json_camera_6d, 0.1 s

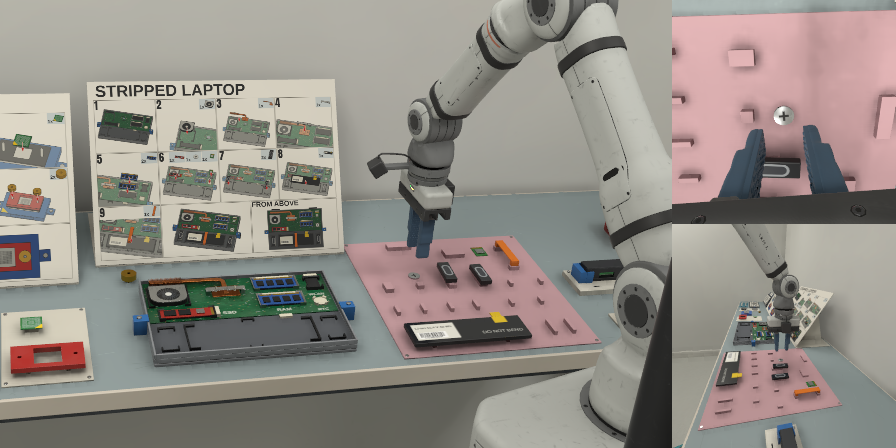R 136 35 1851, -8 89 45, -31 -46 83, 29. Base. Camera 923, 8 -89 -46
{"arm": {"position": [0.136, 0.035, 1.851], "rotation": [-0.946, 0.074, -0.317, -0.314, -0.457, 0.832], "gripper": 0.029}, "base": [0.000, 0.000, 0.000]}

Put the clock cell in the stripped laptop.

{"arm": {"position": [0.133, 0.056, 1.862], "rotation": [-0.946, 0.075, -0.314, -0.313, -0.456, 0.833], "gripper": 0.029}, "base": [0.000, 0.000, 0.000]}
